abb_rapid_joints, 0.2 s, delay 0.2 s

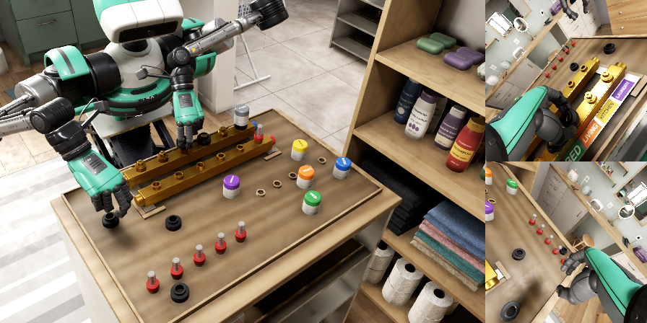R joints 111 67 -66 97 89 -81 11, 581 -299 1022, 0 0 -100, 94 35 0, 28, tips 15 25 124, 24 68 125, 6 68 126, -10 40 66, -21 39 59. L joints 149 32 -102 131 87 -68 83, 400 -19 957, 0 0 -100, -94 33 0, 33, tips 15 -22 124, 24 -69 125, 6 -70 125, -10 -42 56, -22 -42 51. Torso joints 132. Base. Camera 1216 -487 1707, -57 49 -66, 60 80 6
T_ROB_R: MoveAbsJ [110.7,66.7,-66.0,97.3,88.6,-81.4,10.5], vmax, fine, tool0;
T_ROB_R: g_MoveTo 27.7;
T_ROB_R: Set_thumb [14.9,25.4,124.4];
T_ROB_R: Set_index [23.7,68.3,125.3];
T_ROB_R: Set_middle [6.5,67.8,125.7];
T_ROB_R: Set_ring [-10.1,39.9,65.9];
T_ROB_R: Set_little [-21.1,39.0,59.4];
T_ROB_L: MoveAbsJ [148.7,32.3,-102.4,131.4,87.2,-68.2,83.4], vmax, fine, tool0;
T_ROB_L: g_MoveTo 32.7;
T_ROB_L: Set_thumb [14.9,-22.0,124.1];
T_ROB_L: Set_index [24.1,-69.5,125.4];
T_ROB_L: Set_middle [6.0,-69.9,125.0];
T_ROB_L: Set_ring [-10.3,-41.9,56.2];
T_ROB_L: Set_little [-21.9,-41.9,50.9];
Set_torso [131.6];
Set_base [0.0,0.0,0.0];

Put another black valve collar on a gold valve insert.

T_ROB_R: g_MoveTo 27.3;
T_ROB_R: Set_thumb [14.8,25.6,124.4];
T_ROB_R: Set_index [23.7,67.8,125.2];
T_ROB_R: Set_middle [6.5,67.9,125.6];
T_ROB_R: Set_ring [-10.2,39.9,65.6];
T_ROB_R: Set_little [-20.8,39.0,59.3];
T_ROB_L: MoveAbsJ [147.6,31.9,-103.6,132.2,84.8,-67.6,85.0], vmax, fine, tool0;
T_ROB_L: g_MoveTo 18.0;
T_ROB_L: Set_thumb [16.2,-38.1,120.8];
T_ROB_L: Set_index [22.8,-61.2,124.1];
T_ROB_L: Set_middle [6.0,-62.6,122.9];
T_ROB_L: Set_ring [-10.0,-41.7,56.5];
T_ROB_L: Set_little [-21.4,-41.5,51.2];
